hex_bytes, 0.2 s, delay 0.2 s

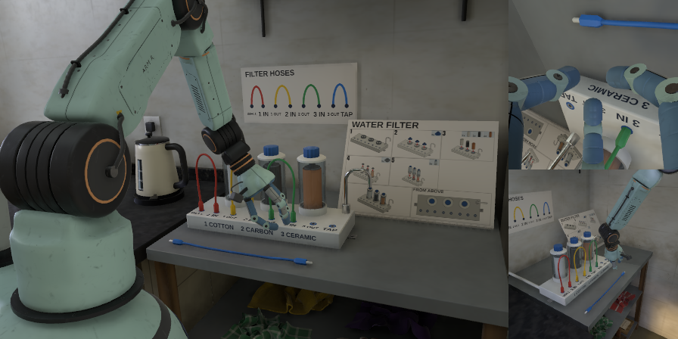R 41 398 970, 52 84 -15, -39 39 83, 27, tips 0 -22 146, 18 11 146, -19 11 147. Base. Camera 495, -2 27 96, 100 6 0

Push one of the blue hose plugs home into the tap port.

85A82B9258C482F540CF6800800800800800800800800800800800800
